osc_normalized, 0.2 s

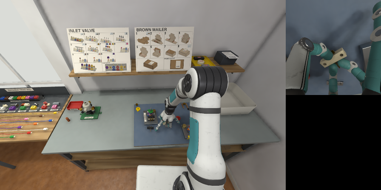R 520 10 44, 0 -1 -100, 94 35 0, 17, tips 0 -16 131, 102 -33 138, 10 13 132, -10 13 132, -100 -32 140. Base. Camera 24 189 857, 71 1 -71, 2 -100 0

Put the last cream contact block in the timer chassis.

[0.006, 0.014, 0.259, 0.013, -0.002, -0.078, 0.98, 0.000, 0.000, 0.000, -0.023, 0.007, 0.018, -0.006, -0.002, -0.005, 0.000, 0.000, 0.000, 0.035, 0.006, 0.022, 0.000, 0.000, 0.000]
